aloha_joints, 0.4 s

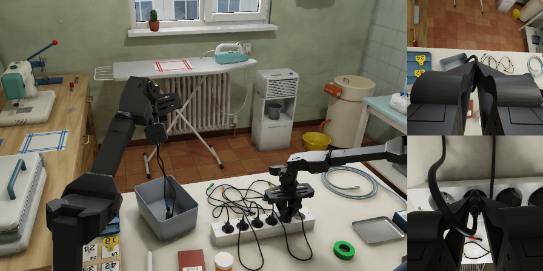R joints 43 23 92 1 65 47, 379 -165 49, -1 1 -100, 7 100 1, 13. L joints 31 20 45 0 76 -156, 540 185 362, 55 -32 -77, -20 -95 26, 0. Camera -299 346 789, 83 -28 -48, -32 -95 1
[0.537, 0.343, 0.785, -0.005, 1.324, -2.722, 0.00, 0.757, 0.399, 1.614, 0.016, 1.132, 0.819, 0.20]

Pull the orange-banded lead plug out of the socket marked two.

[0.537, 0.518, 0.747, -0.006, 1.528, -2.320, 0.00, 0.757, 0.399, 1.614, 0.016, 1.132, 0.820, 0.05]
